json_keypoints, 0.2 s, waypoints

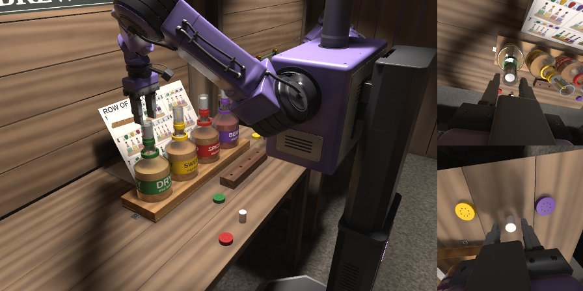R 366 -366 42, 0 0 -100, -100 -9 0, 47. L 498 208 308, 0 0 -100, 6 -100 0, 43. Base. Camera -190 795 671, 52 -72 -46, -81 -58 -1
{"right": {"points": [366.0, -365.8, 162.0, 399.1, -362.8, 41.9, 332.7, -368.7, 42.0]}, "left": {"points": [497.6, 207.3, 427.6, 499.5, 176.3, 307.6, 496.0, 238.8, 307.7]}, "base": [0.0, 0.0, 0.000]}

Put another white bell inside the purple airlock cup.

{"right": {"points": [366.0, -365.9, 161.9, 399.2, -362.9, 41.9, 332.8, -368.8, 41.9]}, "left": {"points": [497.6, 207.3, 428.5, 499.7, 176.2, 308.4, 495.9, 238.7, 308.5]}}
